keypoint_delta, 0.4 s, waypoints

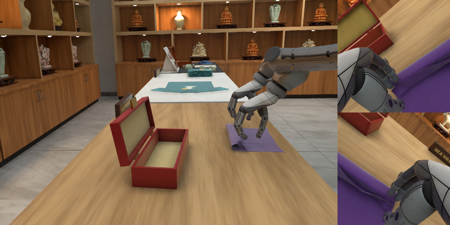R 284 310 1099, -1 100 0, -99 -1 11, 30, tips 15 28 134, 25 75 135, 7 73 135, -11 74 131. L 263 311 898, 0 100 0, 99 0 -11, 31, tips 15 -28 134, 24 -78 135, 7 -73 135, -11 -74 131. Base. Camera 1165, -1 25 97, 100 3 0

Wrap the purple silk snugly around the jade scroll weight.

R578502491506499499497500500t500500500i500499500m500500500r500500500 L577501492495501500504501499t500500500i500505501m500500500r500500500 B500500500
